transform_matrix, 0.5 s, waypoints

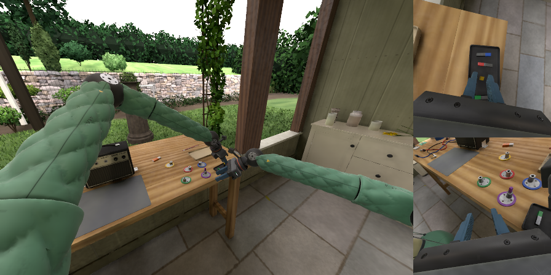R 723 178 67, -18 79 -59, 98 22 0, 40. L 899 185 49, 39 -32 -86, -63 -77 0, 22. Camera 152 33 531, 87 32 -39, 34 -94 0
right matrix: -0.133 0.976 -0.175 0.723 0.577 0.220 0.786 0.178 0.806 0.003 -0.592 0.067; gripper: 0.040
left matrix: 0.669 -0.635 0.387 0.899 -0.548 -0.773 -0.320 0.185 0.502 0.002 -0.865 0.049; gripper: 0.022

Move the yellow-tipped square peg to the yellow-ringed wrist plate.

right matrix: -0.132 0.976 -0.175 0.723 0.577 0.219 0.787 0.179 0.806 0.003 -0.592 0.066
left matrix: 0.670 -0.634 0.386 0.899 -0.548 -0.773 -0.321 0.185 0.502 0.004 -0.865 0.054; gripper: 0.000
